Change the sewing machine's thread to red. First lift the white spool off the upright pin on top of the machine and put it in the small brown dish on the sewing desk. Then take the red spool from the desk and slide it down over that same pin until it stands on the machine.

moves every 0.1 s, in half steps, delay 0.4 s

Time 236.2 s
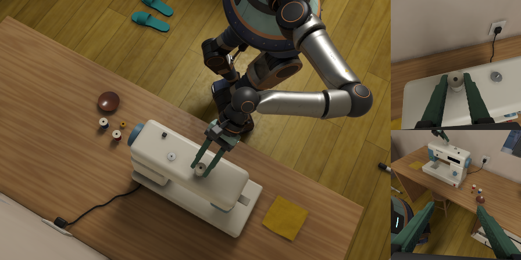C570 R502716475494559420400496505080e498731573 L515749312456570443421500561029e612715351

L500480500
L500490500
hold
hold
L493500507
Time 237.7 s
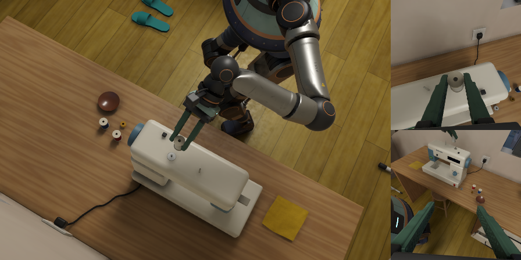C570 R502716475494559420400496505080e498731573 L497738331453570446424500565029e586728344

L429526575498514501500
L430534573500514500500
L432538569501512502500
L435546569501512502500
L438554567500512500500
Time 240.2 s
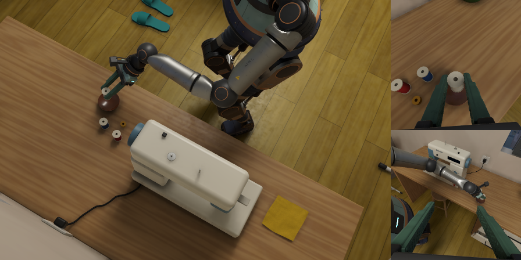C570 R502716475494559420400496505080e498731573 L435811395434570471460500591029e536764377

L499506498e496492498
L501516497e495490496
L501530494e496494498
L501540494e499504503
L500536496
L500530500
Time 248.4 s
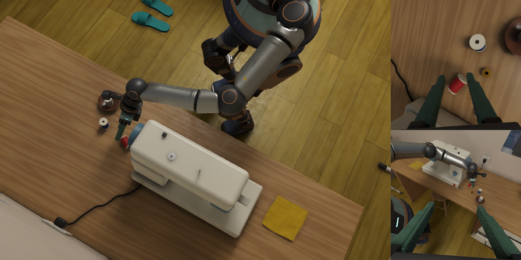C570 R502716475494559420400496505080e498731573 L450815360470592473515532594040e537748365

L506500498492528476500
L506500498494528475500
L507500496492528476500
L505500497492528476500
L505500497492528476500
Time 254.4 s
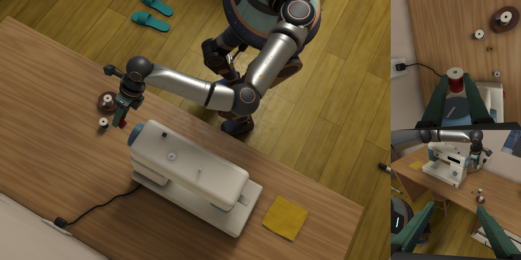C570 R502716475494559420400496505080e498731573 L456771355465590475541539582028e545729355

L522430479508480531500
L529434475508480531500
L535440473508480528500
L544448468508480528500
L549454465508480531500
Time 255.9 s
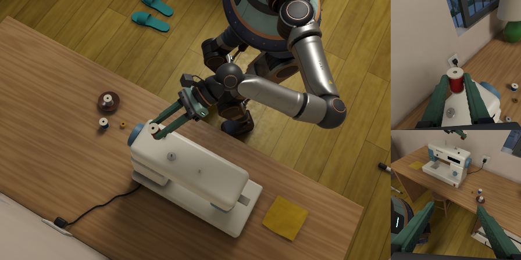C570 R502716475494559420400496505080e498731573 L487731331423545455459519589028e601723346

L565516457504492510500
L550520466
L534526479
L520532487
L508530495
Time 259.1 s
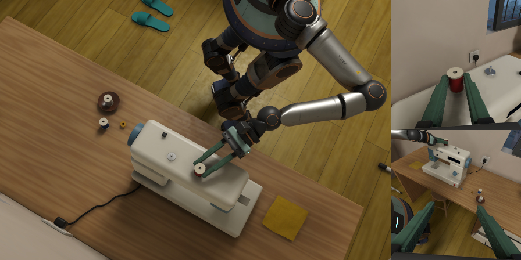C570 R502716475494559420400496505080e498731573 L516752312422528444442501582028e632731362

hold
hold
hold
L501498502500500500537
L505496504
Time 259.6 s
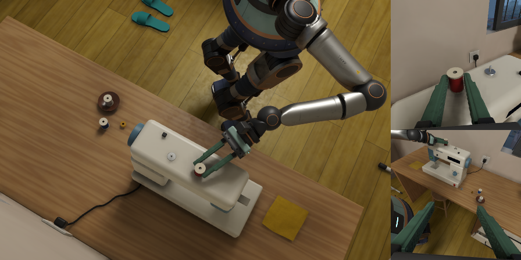C570 R502716475494559420400496505080e498731573 L516753312422528444442500582033e631731362

L511490507e511502510
L521480515e519506519
L533472522
L544464529
L550460535
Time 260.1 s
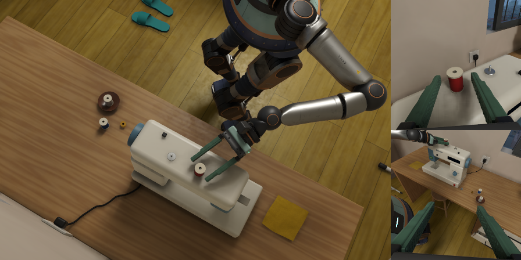C570 R502716475494559420400496505080e498731573 L517752313422528445442500582065e633731363

L546462532
L538468526
L525478517
L515488509
L506496506
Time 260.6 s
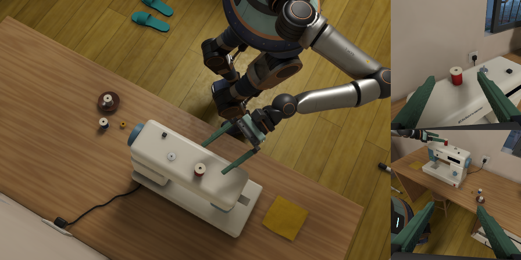C570 R502716475494559420400496505080e498731573 L527743320422528444442501582080e643726375

L501498502
hold
hold
hold
hold
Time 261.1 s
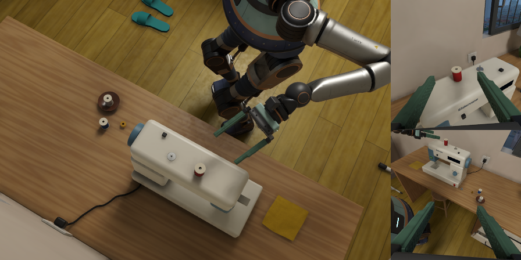C570 R502716475494559420400496505080e498731573 L532739324422528445442501582080e647722380

hold
hold
hold
hold
hold
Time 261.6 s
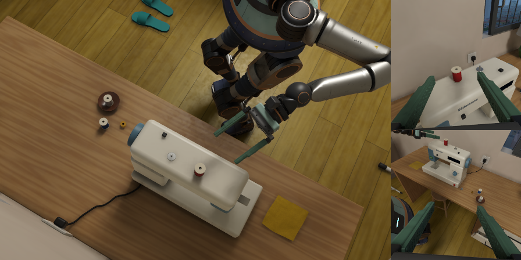C570 R502716475494559420400496505080e498731573 L532739324422528445442501582080e647722380

hold
hold
hold
hold
hold
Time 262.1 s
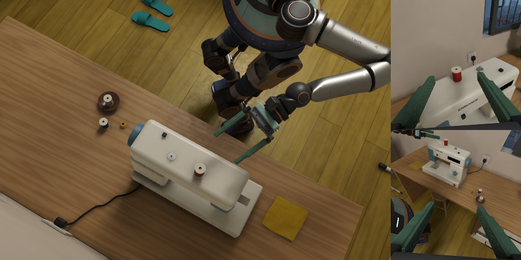C570 R502716475494559420400496505080e498731573 L532739324422528445442501582080e647722380

done
